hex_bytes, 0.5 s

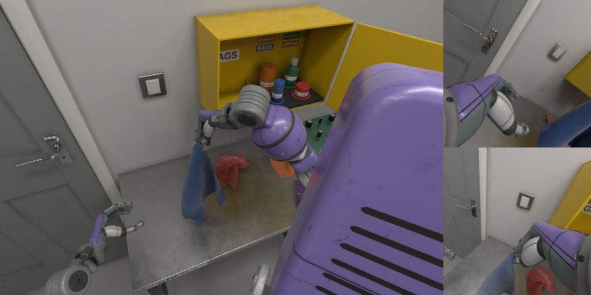R -51 461 483, -32 94 -10, -45 -5 89, 0, tips 13 43 124, 22 48 125, 3 50 126, -12 47 122. L -251 645 359, 71 36 60, 65 0 -76, 60, tips 15 -9 124, 21 -84 125, 4 -84 125, -13 -85 121. Base. Camera 824, 1 70 71, 100 -2 0

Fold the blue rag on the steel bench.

8328A78057D351F5BDFFF80080080080080080080080080080080080081583A8A18D57C379F5F8800800800800800800800800800800800800800800800
